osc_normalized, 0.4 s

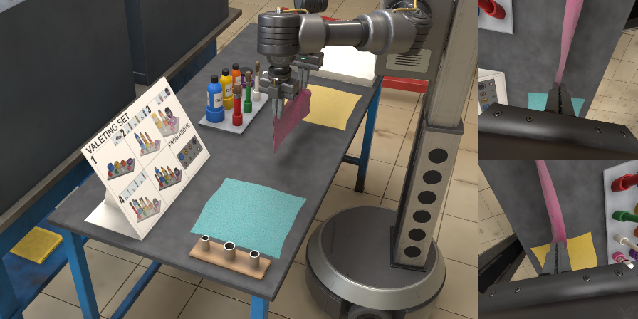R 348 59 184, 0 0 -100, 97 -26 0, 3. L 402 251 183, 0 0 -100, -96 26 0, 2. Base. Camera 217 1698 1110, 16 -78 -60, -98 -21 0

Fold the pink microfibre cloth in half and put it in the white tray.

[0.083, -0.328, 0.030, -0.006, -0.003, 0.007, 0.91, 0.079, -0.335, 0.037, 0.000, 0.000, 0.000, 0.98, 0.000, 0.000, 0.000]
